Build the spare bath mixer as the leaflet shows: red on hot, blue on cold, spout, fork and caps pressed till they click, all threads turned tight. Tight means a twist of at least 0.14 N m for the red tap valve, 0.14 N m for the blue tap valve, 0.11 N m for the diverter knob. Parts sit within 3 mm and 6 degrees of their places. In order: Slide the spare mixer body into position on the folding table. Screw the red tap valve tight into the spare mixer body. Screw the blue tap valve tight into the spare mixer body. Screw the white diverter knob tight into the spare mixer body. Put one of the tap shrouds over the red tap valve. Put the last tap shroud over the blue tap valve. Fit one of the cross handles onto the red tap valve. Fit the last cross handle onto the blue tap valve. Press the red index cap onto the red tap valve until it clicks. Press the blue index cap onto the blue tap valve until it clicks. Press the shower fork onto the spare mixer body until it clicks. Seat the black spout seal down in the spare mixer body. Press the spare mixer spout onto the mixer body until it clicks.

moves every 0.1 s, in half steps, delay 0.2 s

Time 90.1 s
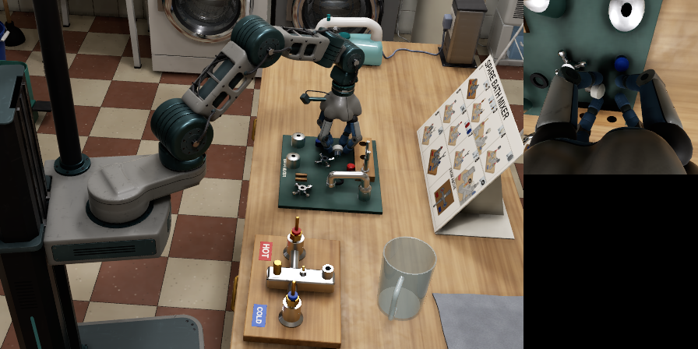C540 R562800649500600493571505570035t500469658i522500657m500523658r467500658e505708620

Ri495500500m500495500
Ri495500500m500494500
Ri495500500m500494500
Ri495500500m500494500
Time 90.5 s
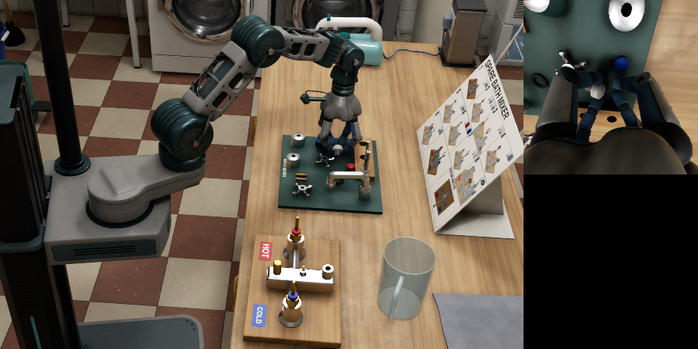C540 R562800649500600493571505570029t500468658i517500657m500517658r467500658e505708620

Ri495500500m500494500
Ri495500500m500494500
Ri494500500m500494500
Rt500502499i497500498m500497498r502500499
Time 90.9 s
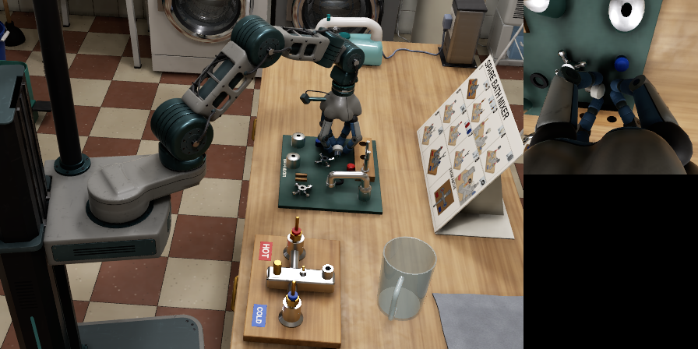C540 R562800649500600493571505570023t500468658i512500658m500511658r467500658e505708620

Rt500506498i492500495m500491494r508500497
Rt500510497i486500491m500485491r514500495
Rt500511496i483500490m500482489r517500494
Rm500483490
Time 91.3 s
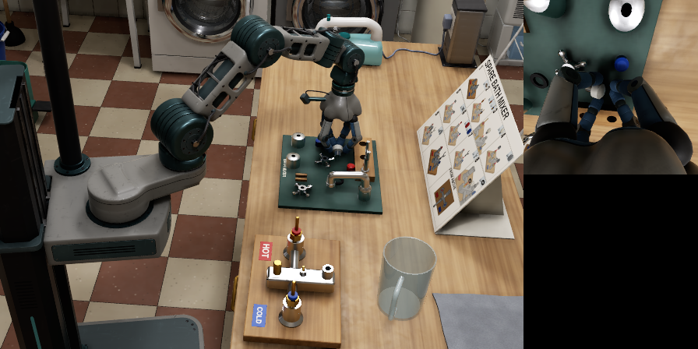C540 R562800649500600493571505570019t500471657i511500658m500509658r469500657e505708620

hold
hold
R500478500
R501458498502500499500
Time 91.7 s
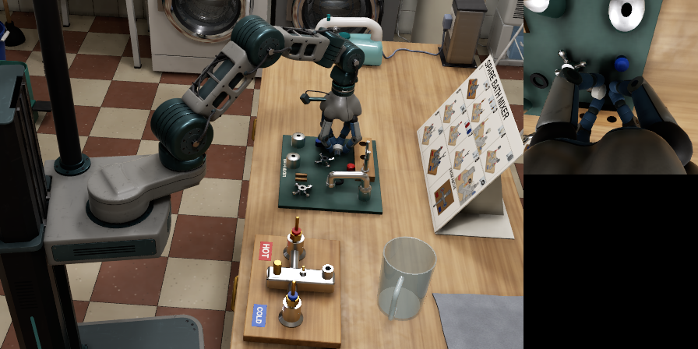C540 R562800649500600493571505570017t500472657i510500657m500508658r470500657e505708620

R501452496514506489500
R500458492525514480500
R499470489533520474500
R497480491535524475500
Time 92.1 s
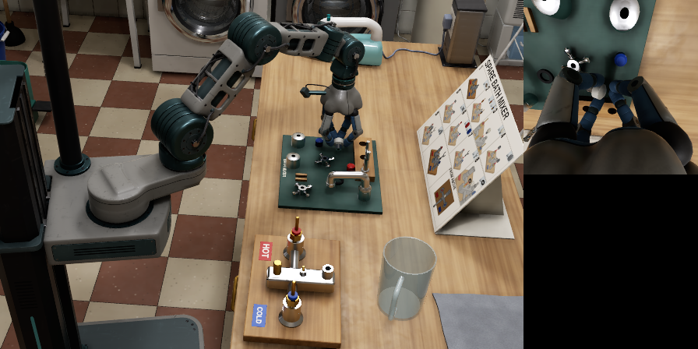C540 R562793649505600499573497568017t500472657i510500657m500508658r470500657e500700614

R498488493536526477500
R498492493537526480500
R498496491539528482500
R498498491541528483500
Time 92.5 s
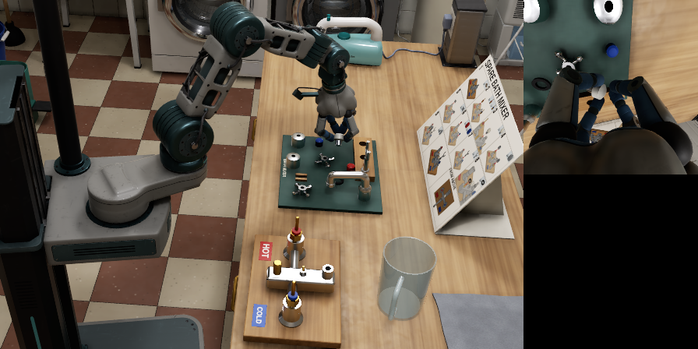C540 R562789648524595522581468550017t500472657i510500657m500508658r470500657e490691603

R500502492542526485500
R500504492544524486500
R500506492543522488500
R500506492545520489500
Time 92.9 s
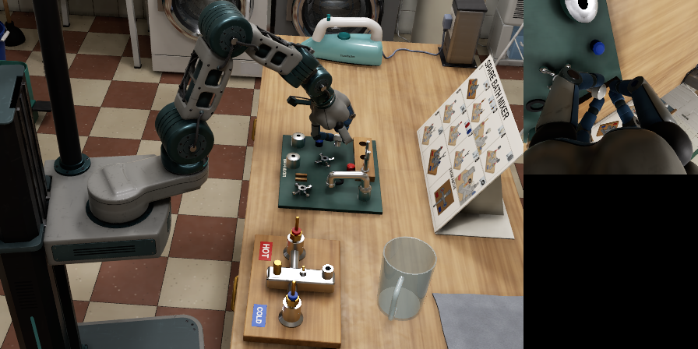C540 R563788647540581542583449520017t500472657i510500657m500508658r470500657e487689596

R500508492545518489500
R502510494544514486500
R501516496539510487500
R502520494533508487500
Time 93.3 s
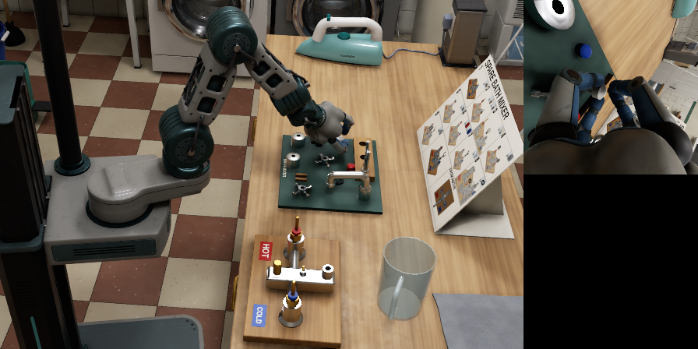C540 R563789646553561559580441490017t500472657i510500657m500508658r470500657e496691590

R502514492521504492500
hold
hold
hold
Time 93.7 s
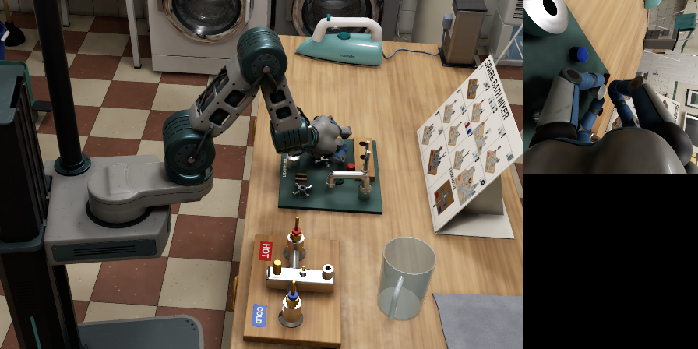C540 R564792644560545566575439474017t500472657i510500657m500508658r470500657e508699585

hold
R500500500
hold
hold
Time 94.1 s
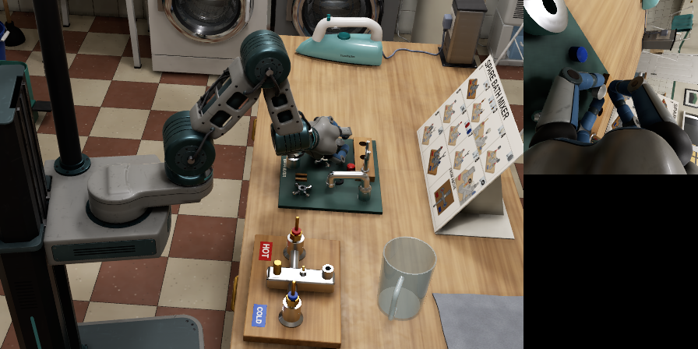C540 R563792645560545567575439474017t500472657i510500657m500508658r470500657e508699585

R500502500
R500508500
R500510500
R500512500
R500512500
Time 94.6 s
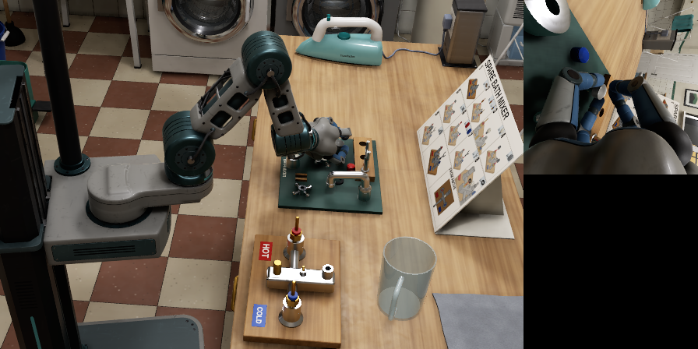C540 R563793645559545567575439474017t500472657i510500657m500508658r470500657e510700585

R500512500
R500500500
hold
hold
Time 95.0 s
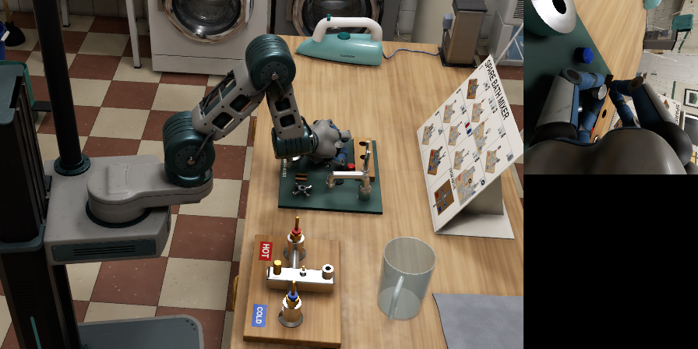C540 R563795645560545567575439474017t500472657i510500657m500508658r470500657e511701585

hold
hold
R500500500
Rt500507497i486500492m500486492r513501495
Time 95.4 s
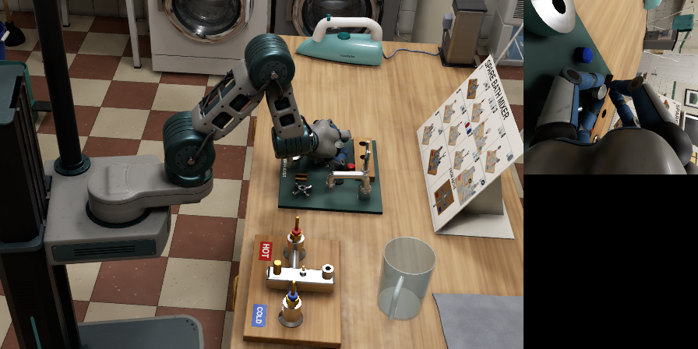C540 R563795645560545567575439474017t500472657i510500657m500508658r470500657e511701585

Rt500503499i494500497m500494497r505500498
Rt500499500i501500500m500501500r499500500
Rt500498500i503500500m500503500r497500500
Rt500496500i504500500m500504500r496500500
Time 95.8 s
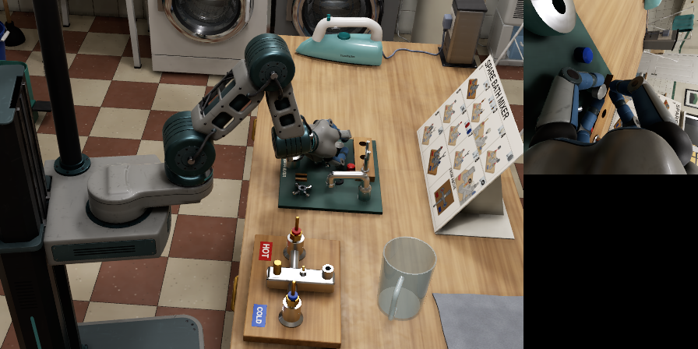C540 R563794645560545567575439474019t500471657i511500658m500510658r469500657e511701585

Rt500485500i522500499m500522499r485500500
Rt500482500i525500499m500527499r483500500
Rt500489500r491500500
Rt500501500r501500500
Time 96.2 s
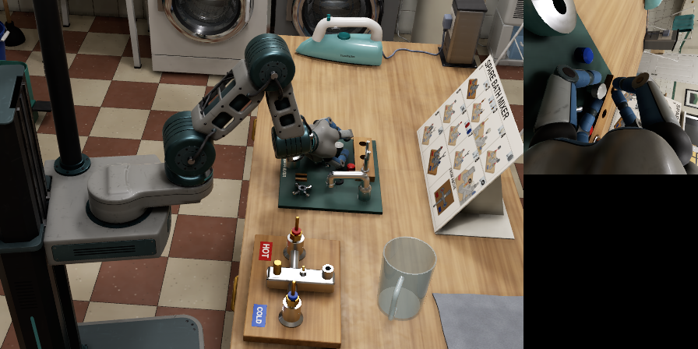C540 R563795645560545567575439474049t500458657i528500658m500526658r458500657e511701585

Rt500508500i504500500r506500500
Rr506500500
hold
hold
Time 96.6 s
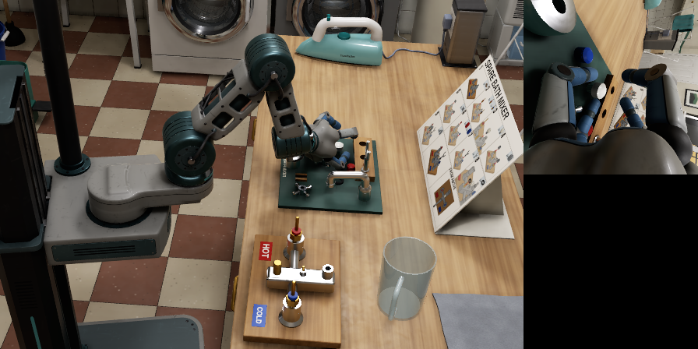C540 R563795645560545567575439474059t500461657i538500657m500539657r459500657e511701585

hold
R499498498
R494494492
R488488486
R477478479
R473468473498500499500
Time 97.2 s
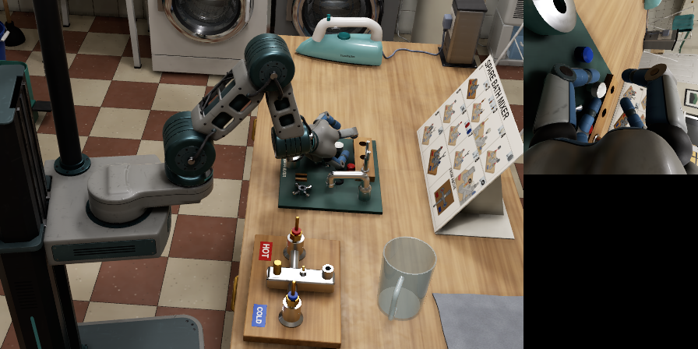C540 R563794644560545567575439474058t500462657i538500657m500539657r461500657e510700584

R480470482484496504500
R497482497467490511500e400444520
R506490508456486514500
R511492505452484515500
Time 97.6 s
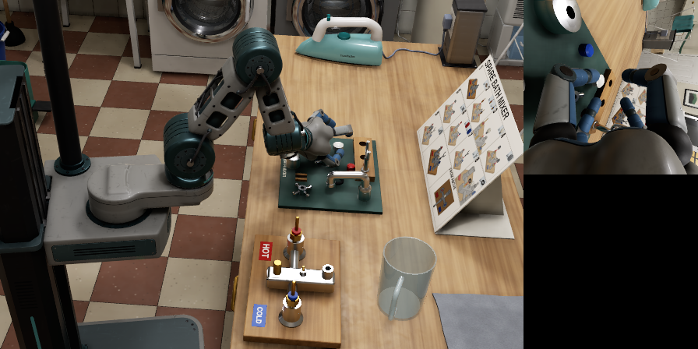C540 R558788639557550565576438480058t500462657i538500657m500539657r461500657e496691583

R511494505450480512500
R510494509450476512500t500502500i497500500m500497500r503500500
R510496509452472513500t500509500i496500500m500490500r510500500
R510498509454470513500i496500500
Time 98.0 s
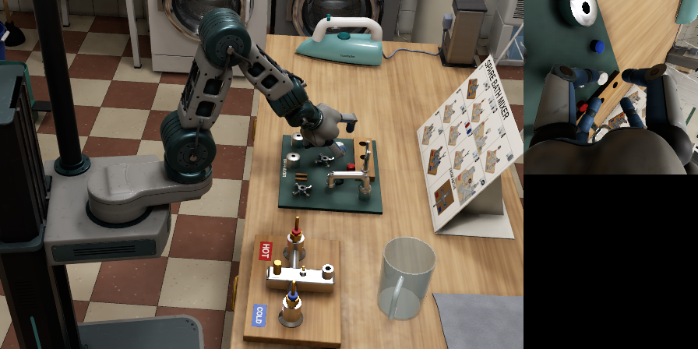C540 R560788641544575550582444512058t500462657i538500657m500539657r461500657e486687589

R508498509456468514500t500504500i496500500m500496500r504500500
R507498511459466517500t500502500i496500500m500497500r503500500
R508498509460468521500i496500500
R508502509461470524500t500499500i499500500m500499500r501500500
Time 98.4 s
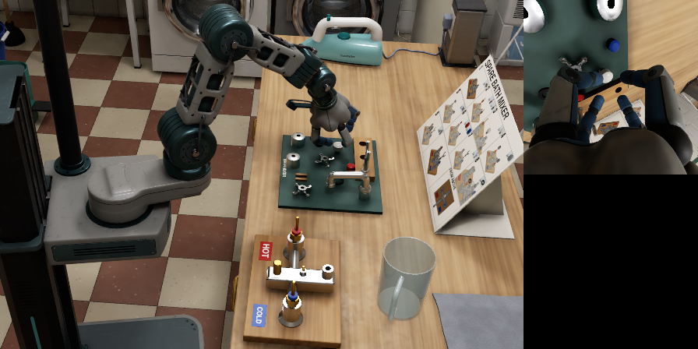C540 R561787642527591530579461547042t500469657i533500657m500531657r469500657e490690596

R507502511463472524500t500503499i495500498m500494498r506500498
R510500509465476525500t500500501i499500500m500499500r501500500
R507500506477484520500t500504499i494500498m500494498r506500498
R501502504t500507497i489500496m500490496r510500496
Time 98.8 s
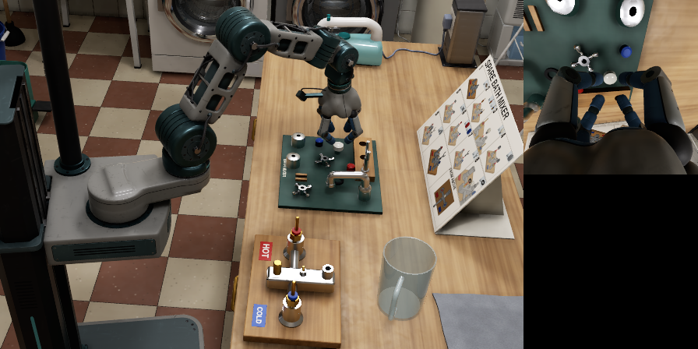C540 R562787643507600507571490570037t500471657i530500656m500527657r473500656e500698607

Rt500500501i500500501m500502501r498500501
hold
Rt500496502
hold
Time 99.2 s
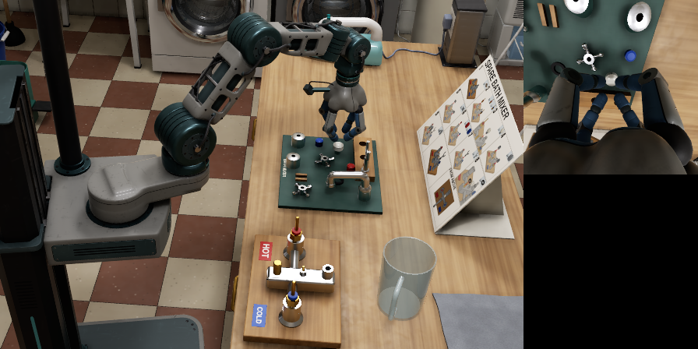C540 R562787644500600500567500574030t500474656i524500655m500523655r477500655e503701609

hold
hold
R500516500m500501500
R499534502
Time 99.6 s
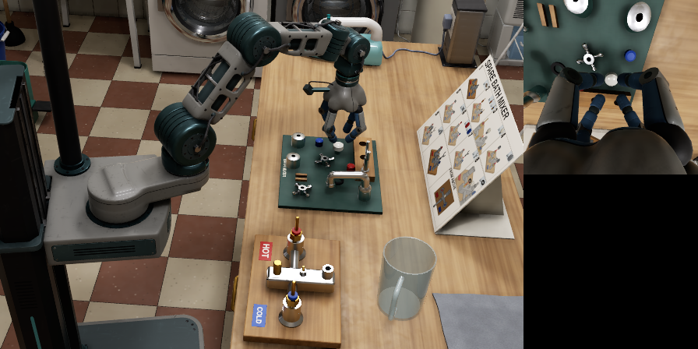C540 R563788644500600500568500574038t500471657i528500657m500528657r472500657e503701609

R499542502
R499540502
R500532500
R500524500
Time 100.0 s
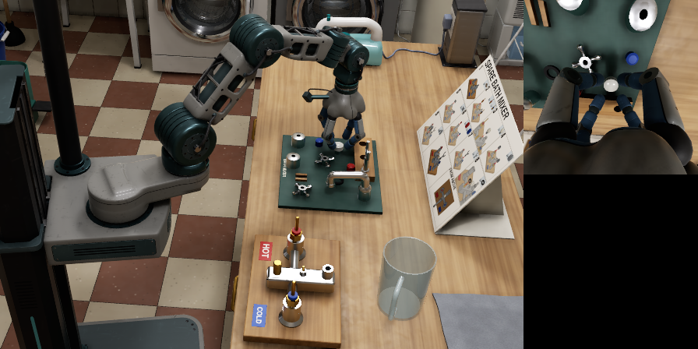C540 R563795644500600500568500574038t500471657i528500657m500529657r472500657e505703611

R500514500
hold
hold
Rt500505500i496500500m500495500r504500500
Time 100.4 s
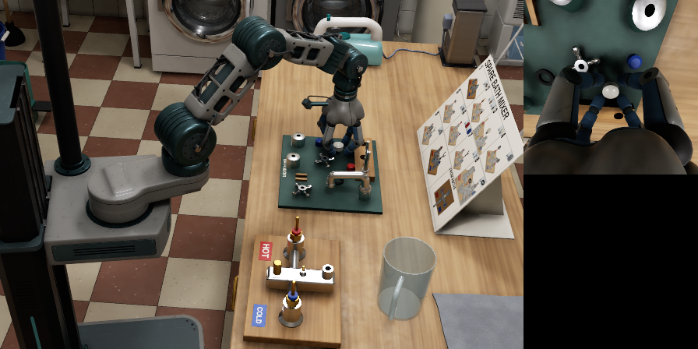C540 R562799644500600500568500574038t500471657i528500657m500529657r472500657e505704611

hold
Rt500505500i495500500r505500500
Rt500505500i495500500m500495500r505500500
Rt500505500i495500500m500495500r504500500
Rt500505500i495500500m500495500r505500500
